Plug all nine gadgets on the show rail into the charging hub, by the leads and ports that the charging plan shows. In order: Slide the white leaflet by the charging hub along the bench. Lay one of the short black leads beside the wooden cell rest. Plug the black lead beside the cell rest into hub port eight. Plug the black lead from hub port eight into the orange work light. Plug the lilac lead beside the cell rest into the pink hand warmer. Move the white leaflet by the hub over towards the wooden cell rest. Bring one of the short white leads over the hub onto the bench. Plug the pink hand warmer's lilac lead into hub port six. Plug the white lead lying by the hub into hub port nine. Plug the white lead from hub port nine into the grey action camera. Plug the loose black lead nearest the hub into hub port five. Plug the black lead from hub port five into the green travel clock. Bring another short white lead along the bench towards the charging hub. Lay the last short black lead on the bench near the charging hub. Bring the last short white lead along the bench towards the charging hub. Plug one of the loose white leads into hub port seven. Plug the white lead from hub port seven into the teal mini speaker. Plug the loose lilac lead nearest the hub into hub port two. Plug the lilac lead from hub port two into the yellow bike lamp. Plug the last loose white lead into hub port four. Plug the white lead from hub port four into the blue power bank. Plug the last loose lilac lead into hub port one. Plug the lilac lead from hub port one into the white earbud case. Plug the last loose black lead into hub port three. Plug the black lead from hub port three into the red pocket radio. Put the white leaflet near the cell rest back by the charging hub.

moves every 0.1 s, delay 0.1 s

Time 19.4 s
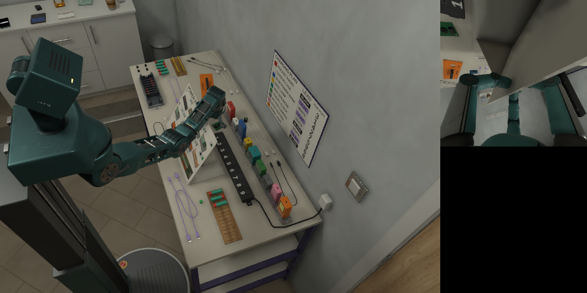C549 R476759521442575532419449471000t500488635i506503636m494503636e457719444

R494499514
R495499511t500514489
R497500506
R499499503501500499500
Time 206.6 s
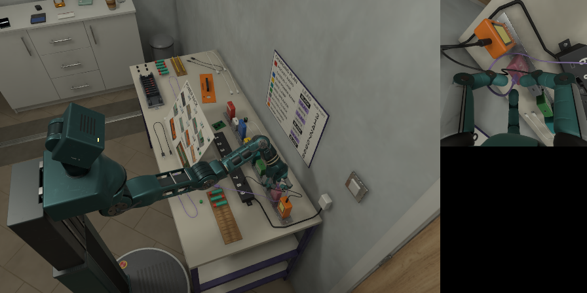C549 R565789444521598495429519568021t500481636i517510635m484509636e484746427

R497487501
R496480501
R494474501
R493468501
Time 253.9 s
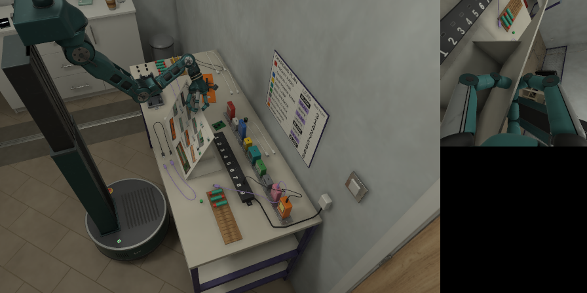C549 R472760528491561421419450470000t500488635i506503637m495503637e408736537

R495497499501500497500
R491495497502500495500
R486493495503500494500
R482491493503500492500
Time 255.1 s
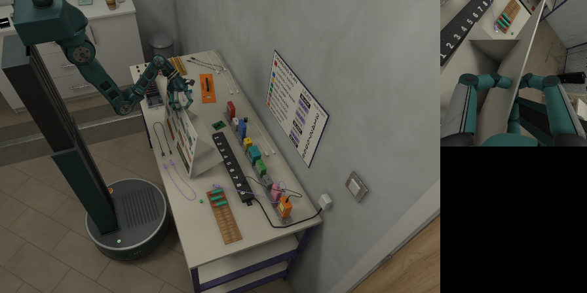C549 R453752521511569429409479465000t500488635i505503637m495503637e386747527

R493486497
R497486499500500499500
R499486500
R500488500
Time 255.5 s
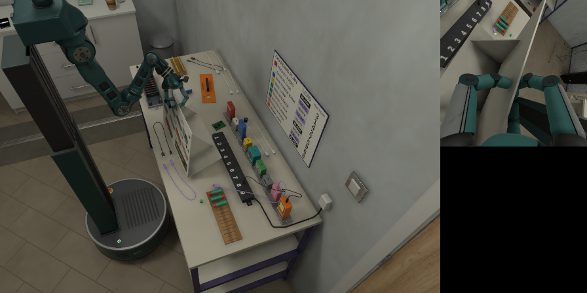C549 R450747520514570430407484465000t500488635i505503637m495503637e385748527

R500491500
R500494500
R499496500
hold
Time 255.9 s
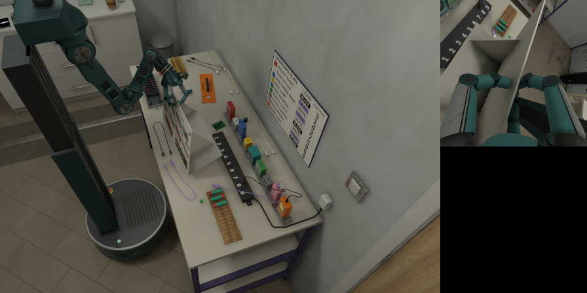C549 R450743520514570430408484465000t500488635i505503637m495503637e387747528

hold
hold
R501499499
R502499497
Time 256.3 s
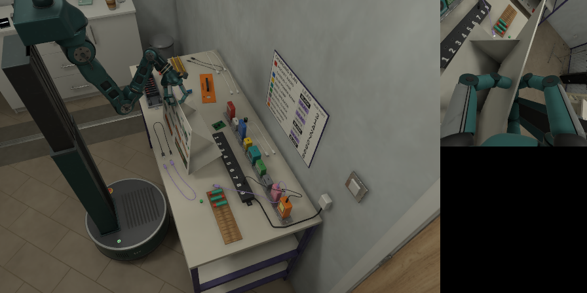C549 R450743520514570430408484465000t500488635i505503637m495503637e387747528

R503499493
R503499489
R504499484
R506499481
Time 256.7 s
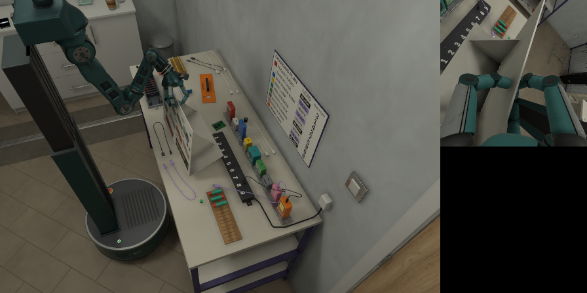C549 R451743517514570430407484466000t500488635i505503637m495503637e387747527

R508499477500499499500
R508498474
R509498470500499500500t500514490i478488479
R510498468501499500500
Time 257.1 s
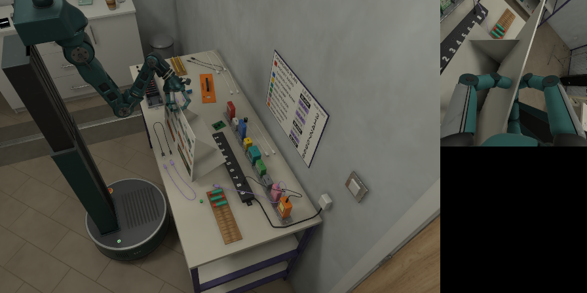C549 R454742508515570430408484465000t500488635i505503637m495503637e387747524

R510499464501498500500
R511498461
R510498458500499499500
R510498455500498499500
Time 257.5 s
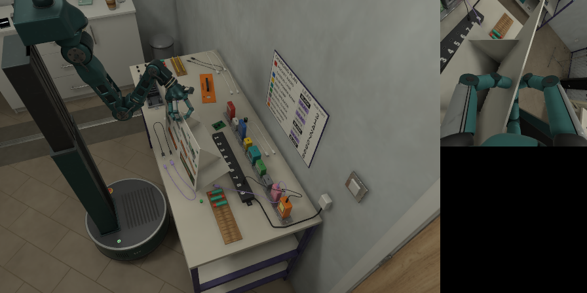C549 R458742493516571431409484463000t500488636i505503637m495503638e389747519

R510499453
R510498451500498500500
R509498449
R509498447500498499500
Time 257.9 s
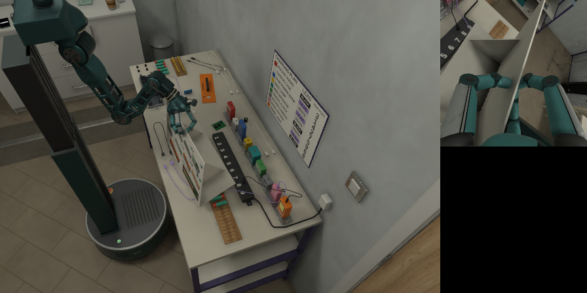C549 R462742473517571432409484461000t500488636i505503637m495503638e392747511

R508499447500498499500
R507499446500498500500
R505499445
R504499444500498500500
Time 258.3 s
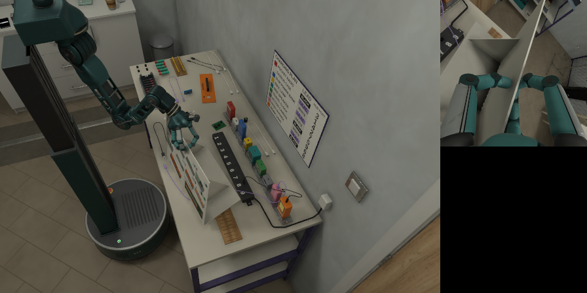C549 R466742451519571432410484459000t500488636i505503637m495503638e396744502

R504499444
R503499445500498499500
R502500446
R500500448500498500500
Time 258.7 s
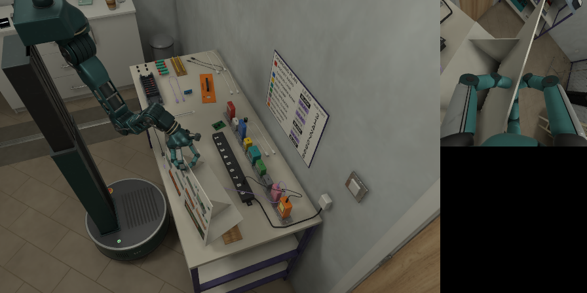C549 R468742427520571433411484457000t500488636i505503637m495503638e400740489

R500500449
R499500451500498500500
R499501453
R498500455500499499500
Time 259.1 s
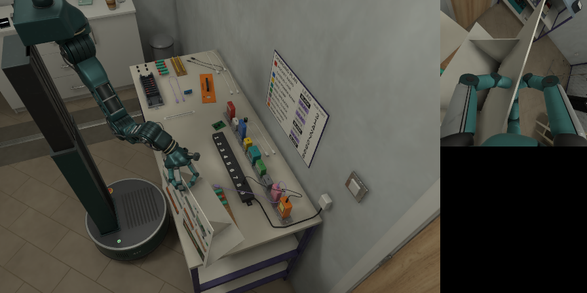C549 R468743406521572433412484455000t500488636i505503637m495503638e402733477

R498501458501499499500
R497501461
R497501466500498500500
R497500470
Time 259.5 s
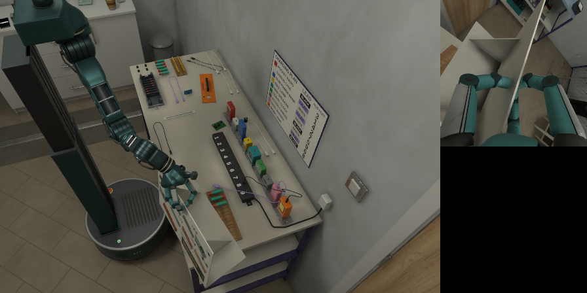C549 R467744387523572434413485453000t500488636i505503637m495503638e403725466

R498500473
R498500477
R498501482
R498500486500499500500
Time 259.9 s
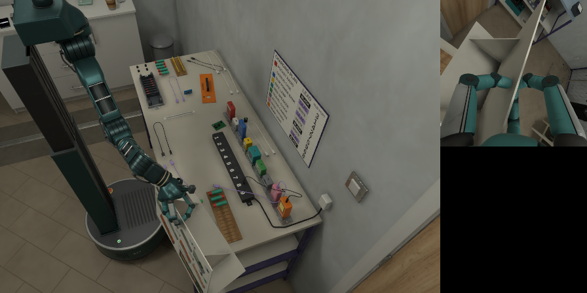C549 R466744375523572434414484452000t500488636i505503637m495503638e403718458

R498499491
R499499494
hold
hold
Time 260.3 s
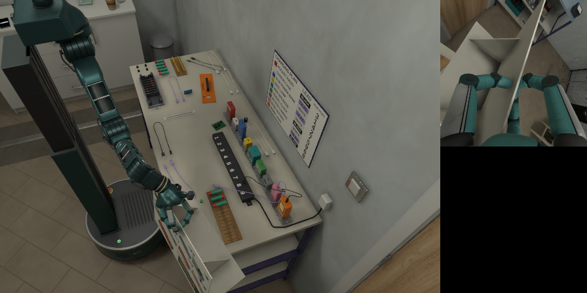C549 R466745370524572435414484451000t500488636i505503637m495503638e403714455

hold
hold
hold
hold
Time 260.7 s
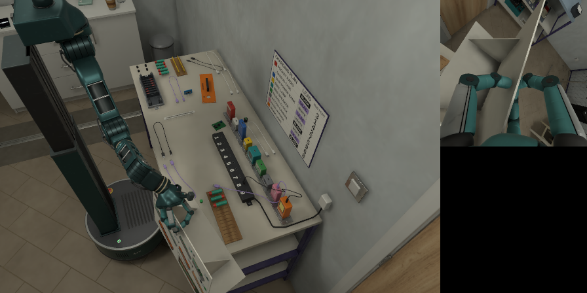C549 R466745370524572435414484451000t500488636i505503637m495503638e403714455

R499498501
hold
hold
hold
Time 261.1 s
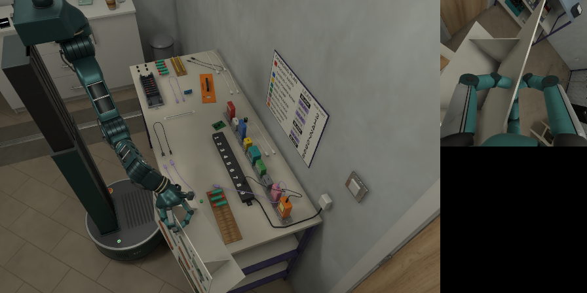C549 R466745370524572435414484451000t500488636i505503637m495503638e403714455

R500504501
R499509501
R499513502
R500514501
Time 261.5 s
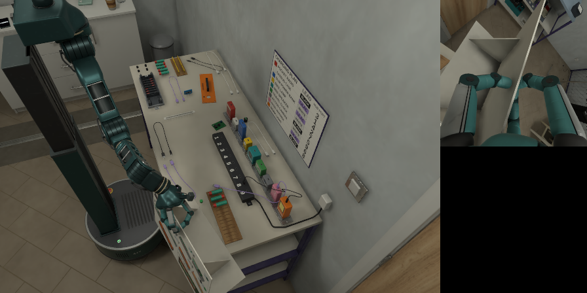C549 R465747370524572435414484451000t500488636i505503637m495503638e403715455

R500514501
R500512501
R499508501
R500505500
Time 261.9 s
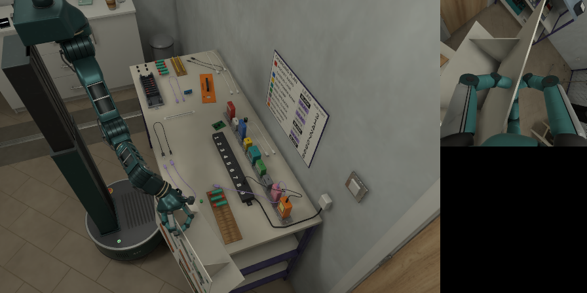C549 R465753371524572435414484451000t500488636i505503637m495503638e402716456

R501502501
R503500502499500501500
R505499505499500502500
R508499507498500503500
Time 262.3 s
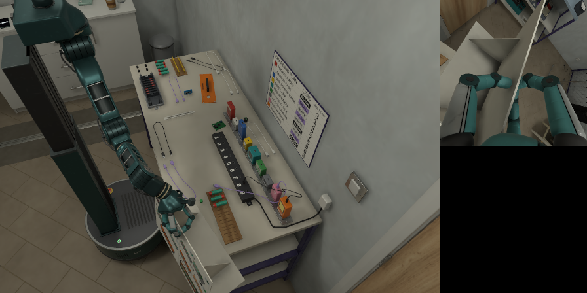C549 R466754371523572434414483451000t500488636i505503637m495503638e403716456

R511499508497500505500
R514500509496500506500
R516501510496500507500
R517501512496500507500
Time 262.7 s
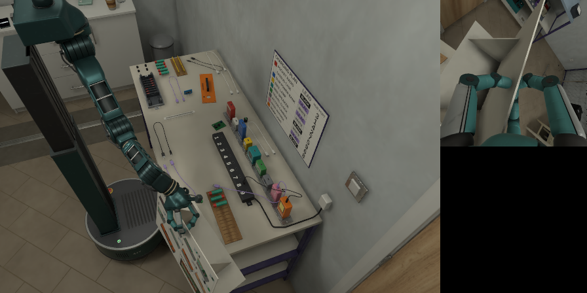C549 R470755373519570431416476452000t500488636i505503637m495503638e407716458

R517502512495500507500
R518503512495500508500
R518504513495500508500
R517504512495500507500
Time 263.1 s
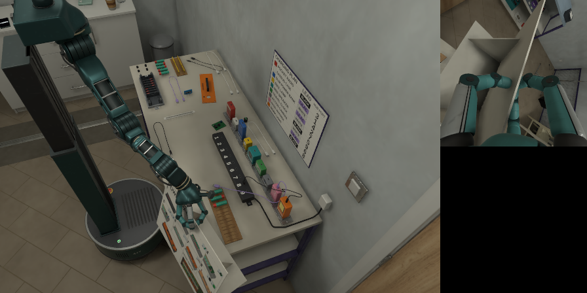C549 R477756378511567427419464454000t500488636i505503637m495503638e413714462

R515505511496500507500
R514505509496500507500
R512504508497500505500
R509504506498500504500
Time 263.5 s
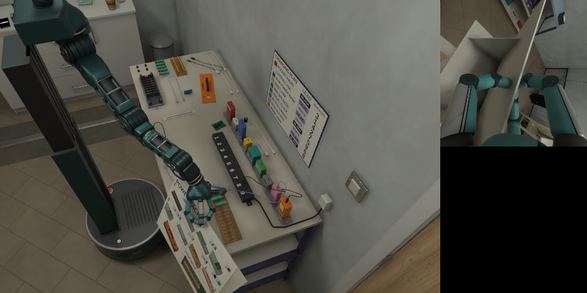C549 R484758382504563422423452457000t500488636i505503637m495503638e420710465

R506503504498500503500
R504502503
hold
hold
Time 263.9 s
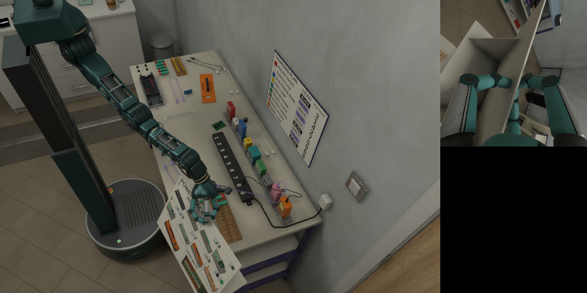C549 R487759384501561420425448459000t500488636i505503637m495503638e423706465

hold
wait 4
R500500499t500512491i481489481m519489481
Rt500503495i493496490m507496490
Rt500494500i508505498m492505498
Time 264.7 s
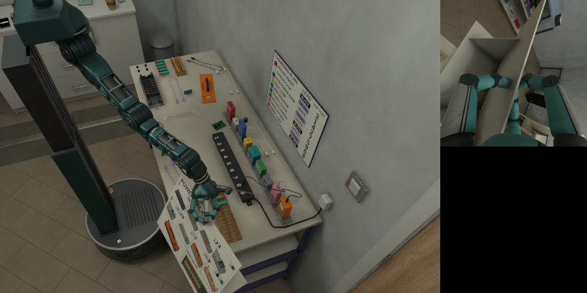C549 R487759384501561421425448459000t500488636i505503637m495503638e424706465

R499500500t500490501i514508499m486508499
Rt500489502
Rt500491503
hold
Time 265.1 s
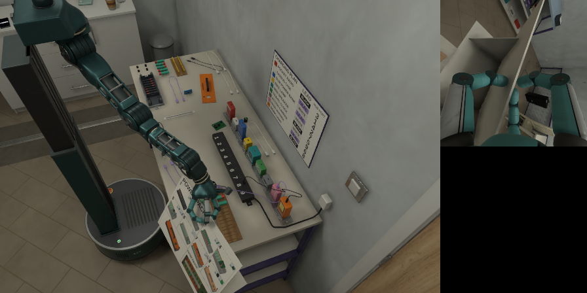C549 R487759384501561421425448459022t500479636i516509636m484509636e423706465

Rt500501500
hold
hold
hold
hold
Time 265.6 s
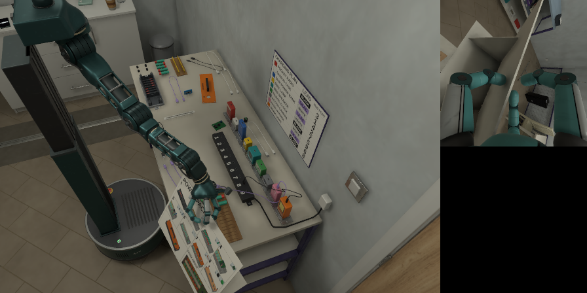C549 R487759384501561421425448459028t500477637i519511636m481511636e423706465

R501499501
R502496501
R503491502
R505486503
R507483505
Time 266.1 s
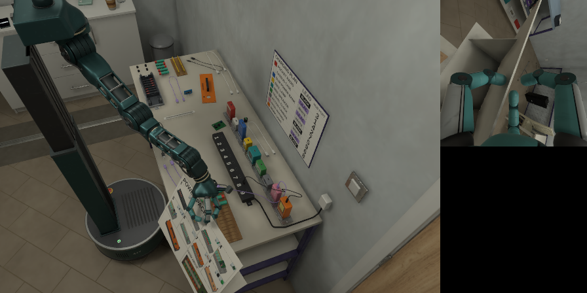C549 R488757384501561421425448459028t500477637i519511636m481511636e424706465

R508480506t500501500
R508480506
R506483504
R504488502
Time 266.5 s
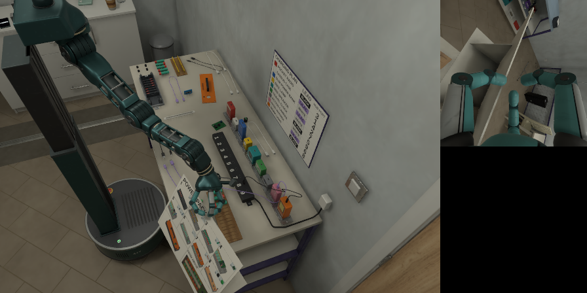C549 R491749386502561421425448459028t500478637i519511636m481511636e425705467

R502494501
hold
hold
hold
R507497506495495503500t500505500i496498500m504498500
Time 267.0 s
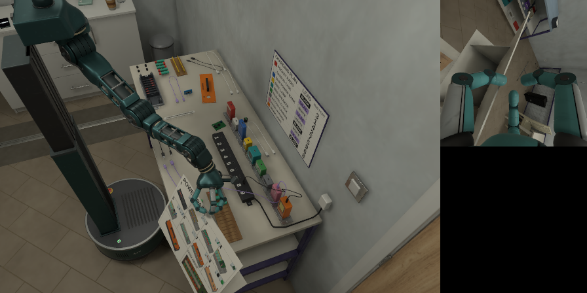C549 R492747387501561421425448459028t500478637i519511636m481511636e426704467

R514494512491489506500
R523491520485483510500t500505500i496498500m504498500
R529488525481479513500t500501499i498499499m502499499
R532487530479476514500t500505496i493496495m507496495
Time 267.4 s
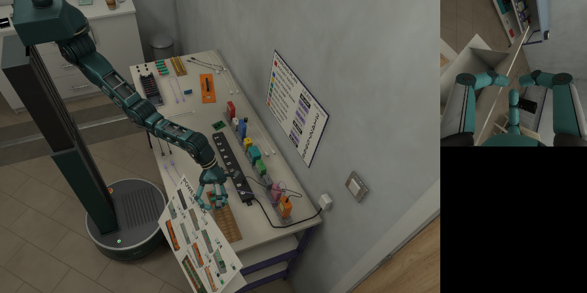C549 R497744391508551415436437456019t500483637i516509636m484509636e427707471

R531487531478476514500t500500499i498499499m502499499
R529488532478476514500t500503498i495497497m505497497
R528487533478476513500t500498502i502501503m498501503
R527488535478476513500
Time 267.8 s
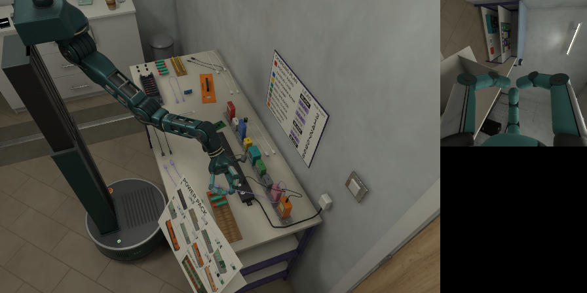C549 R511738403531527409466414462012t500485634i512507634m488507634e429713481

R526488536477477513500t500498502
R525488538477477514500
R524489539477477514500
R523489540476477514500
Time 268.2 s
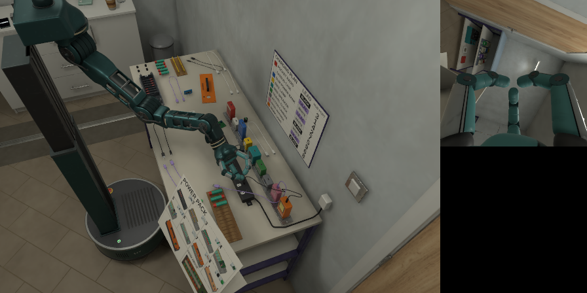C549 R523733418558508419494401486015t500484636i514508636m487508636e428719488

R522489541476477513500
R521489542476478513500
R521489543476478513500
R520489544476478514500
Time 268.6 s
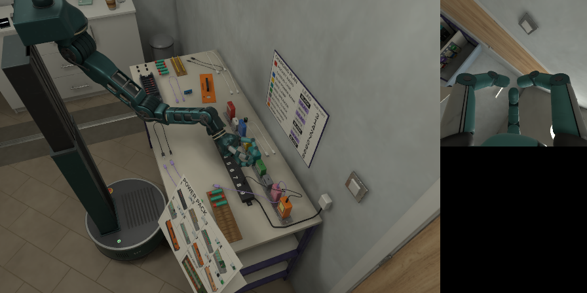C549 R533728436581498441513403521015t500484636i514508636m486508636e427723495

R519490545475479514500
R519490547475479513500
R517490546475479513500
R516489547475479512500
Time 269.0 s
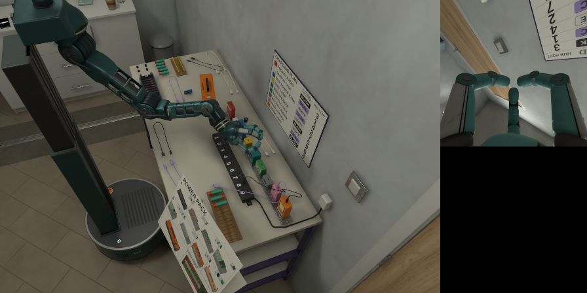C549 R542724456595500470518421558015t500484636i514508636m486508636e427724499

R515490548474478512500
R514491549474479512500
R513490549474479512500
R512491550474480512500
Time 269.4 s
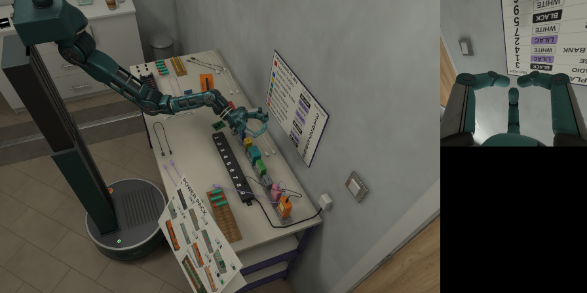C549 R548720477599512498508450587015t500484636i514508636m486508636e429722504

R511491550473480511500
R509492551473480511500
R507491551473479511500
R505491551473479511500
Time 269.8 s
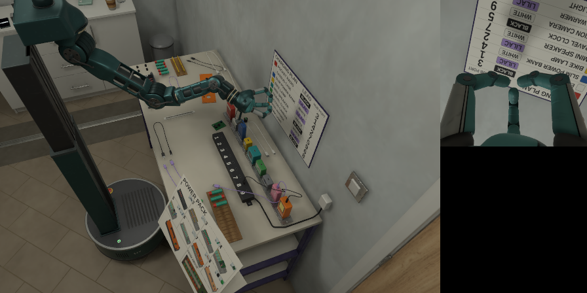C549 R553717498593531518486486598015t500484636i514508636m486508636e434718510

R504492551473480510500
R502492551472480509500
R500492551472480509500
R498492551473479509500
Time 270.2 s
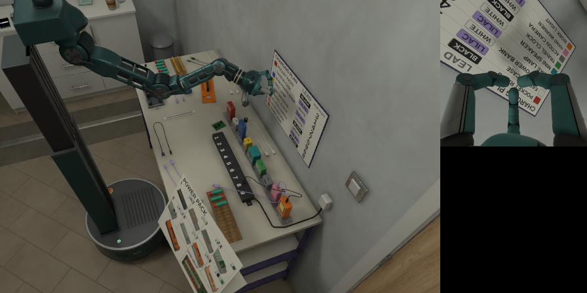C549 R554714520580554527457520588015t500484636i514508636m486508636e439711518

R497492551473479509500
R495493550472479508500
R493493549472479507500
R490493549473479507500
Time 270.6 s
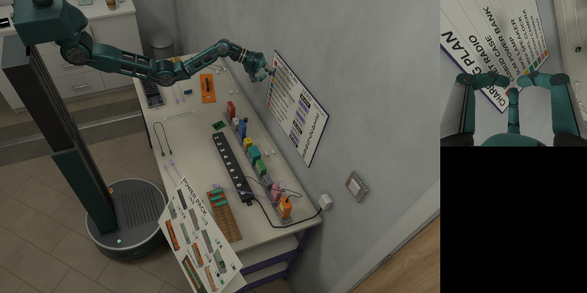C549 R553711541564573523431542559015t500484636i514508636m486508636e443701528

R489492547473479507500
R489493541476481506500
R489495534480483505500
R491497525485487503500
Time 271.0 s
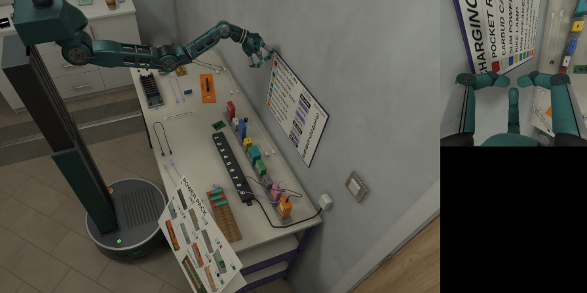C549 R548708560552585509415550517015t500484636i514508636m486508636e444692539

R494497517489491502500
R497498509
hold
R500501500500499500500
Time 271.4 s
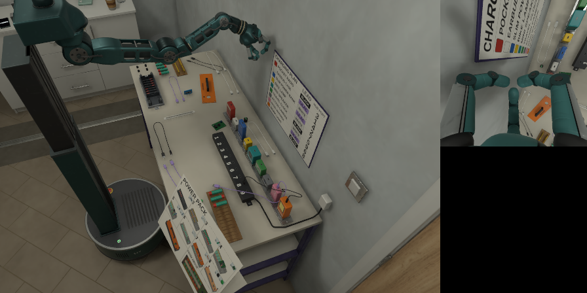C549 R545707568548588502412548497015t500484636i514508636m486508636e444687544

R500500500
R500500499500500500500
hold
R500502500
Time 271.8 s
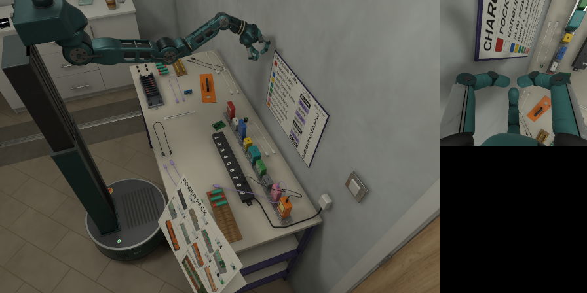C549 R545708568548588502412548497015t500484636i514508636m486508636e444687544

R500504500e500504500
R500508500e500508500
R500512500e500512500
R500515500e500515500
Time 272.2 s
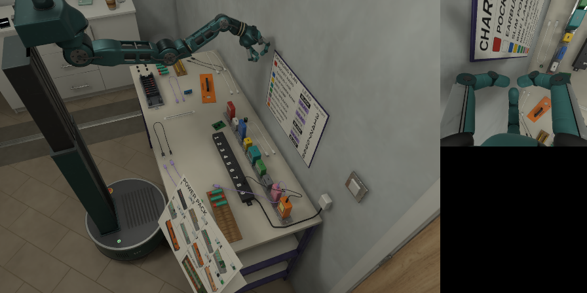C549 R545710568548588502412548497015t500484636i514508636m486508636e444689544

R500518500e500518500
R500520500e500520500
R500523500e500522500
R500526500e499524500
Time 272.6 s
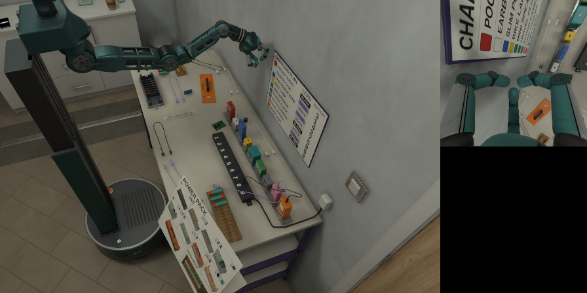C549 R545718568548588502412548497015t500484636i514508636m486508636e444696544

R500525500e500523500
R500521500e500521500
R500519500e500520500
R500519500e500520500
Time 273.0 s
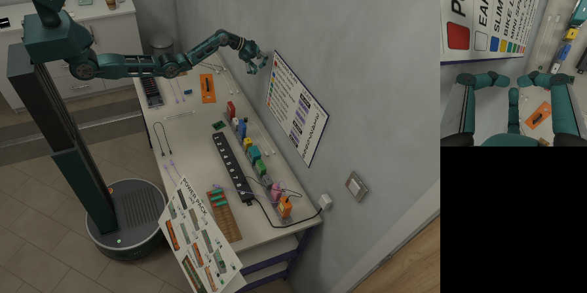C549 R545728568548588502412548497015t500484636i514508636m486508636e444706544

R499521500e500521500
R500520500e500520500
R500521500e500520500
R500518500e500519500
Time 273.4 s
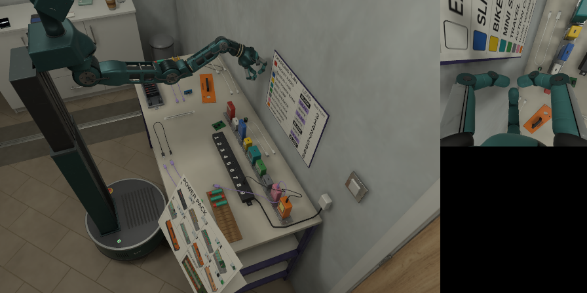C549 R545736568548588502412548497015t500484636i514508636m486508636e444714544

R500518500e500519500
R500520500e500520500
R500520500e500520500
R500521500e500521500
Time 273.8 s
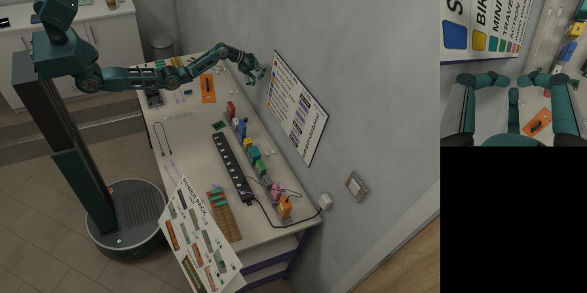C549 R545745568548588502412548497015t500484636i514508636m486508636e444723544

R500521500e500521500
R500521500e500521500
R500520500e500521500
R500520500e500521500
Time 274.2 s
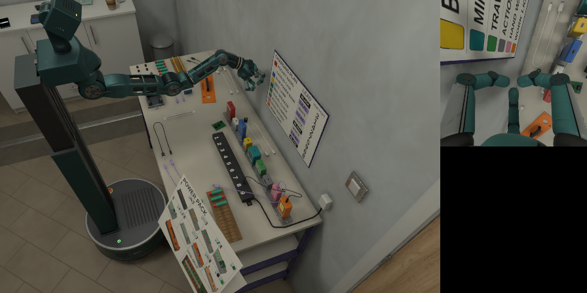C549 R545753568548588502412548497015t500484636i514508636m486508636e444731544

R500522500e500522500
R500522500e500522500
R500522500e500522500
R500522500e500522500
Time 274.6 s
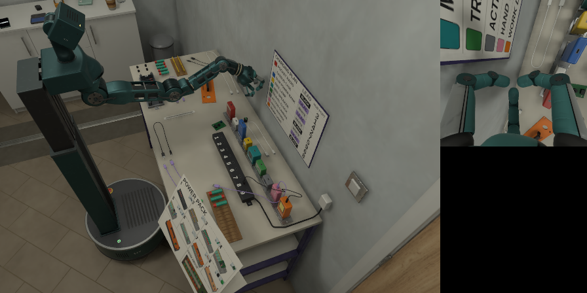C549 R545762568548588502412548497015t500484636i514508636m486508636e444740544

R499522500e500522500
R499521500e500521500
R500519500e500519500
R500519500e500519500
